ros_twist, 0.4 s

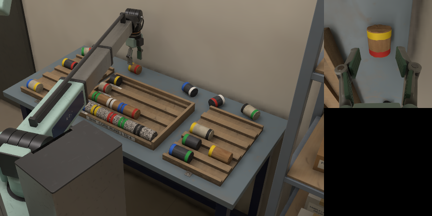R 429 -845 51, 0 1 -100, 5 -100 -1, 60. Base. Camera -827 426 1082, 52 -61 -60, -76 -65 1

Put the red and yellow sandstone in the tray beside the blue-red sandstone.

twist: {linear: {x: -0.001, y: -0.001, z: -0.014}, angular: {x: 0.00, y: 0.00, z: 0.00}}
gripper: {position: 0.060}
cmd_vel: {linear: {x: 0.000, y: 0.000}, angular: {z: 0.000}}
